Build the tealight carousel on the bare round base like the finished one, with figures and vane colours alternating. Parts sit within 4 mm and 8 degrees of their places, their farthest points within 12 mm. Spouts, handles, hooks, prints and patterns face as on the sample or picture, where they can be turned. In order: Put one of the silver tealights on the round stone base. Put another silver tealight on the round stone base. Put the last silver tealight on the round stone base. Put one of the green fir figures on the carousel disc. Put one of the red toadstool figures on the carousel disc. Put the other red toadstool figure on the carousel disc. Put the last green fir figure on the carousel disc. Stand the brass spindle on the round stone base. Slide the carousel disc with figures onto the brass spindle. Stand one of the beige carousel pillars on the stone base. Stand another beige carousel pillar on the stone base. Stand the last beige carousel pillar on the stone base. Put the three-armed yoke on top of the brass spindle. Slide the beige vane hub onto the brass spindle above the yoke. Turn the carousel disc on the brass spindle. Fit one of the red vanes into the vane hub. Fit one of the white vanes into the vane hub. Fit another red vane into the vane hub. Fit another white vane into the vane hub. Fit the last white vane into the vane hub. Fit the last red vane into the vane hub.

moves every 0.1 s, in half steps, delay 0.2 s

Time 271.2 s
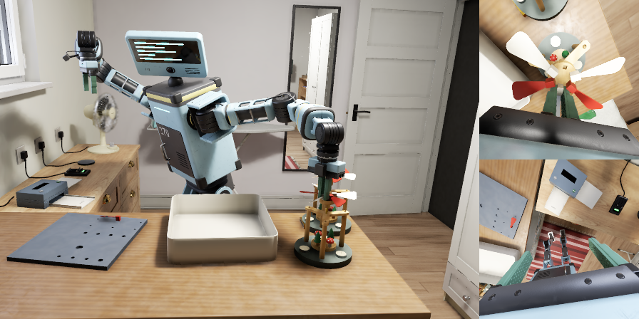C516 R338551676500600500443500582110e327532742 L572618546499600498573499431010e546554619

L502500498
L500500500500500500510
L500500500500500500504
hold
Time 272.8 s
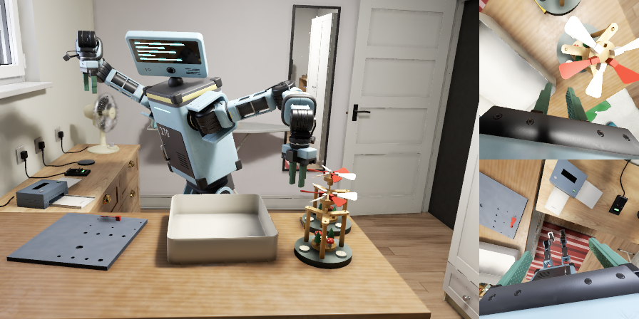C516 R339551676500600500443500582110e327532742 L546610553499600498563499423029e546543629

L381532533500518502500
L383532531500518502500
L383532531502516502500
L381532533502516502500
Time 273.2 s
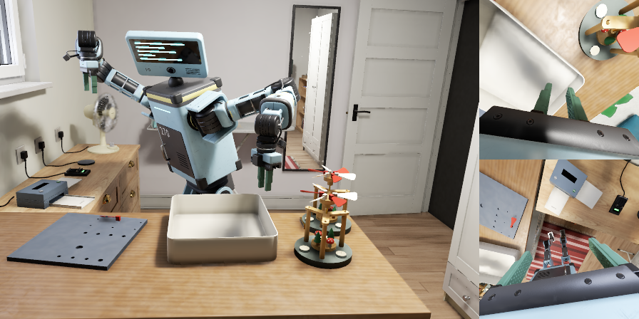C516 R339551676500600500443500582110e327532742 L521616561499600498553499415029e546540632

L381530531500518500500
L383530533500518500500
L383530533500516502500e480520430
L383530531500516502500e475530420
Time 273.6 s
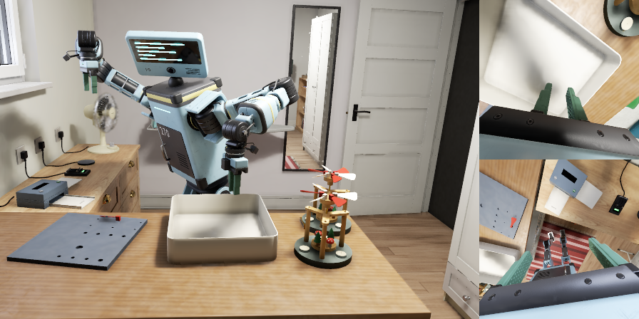C516 R339551676500600500443500582110e327532742 L495623568499600499541499409029e543540624

L383530531500516502500e464538411
L383532533500516500500e453550405
L383530533500516500500e445566400
L383530531500516502500
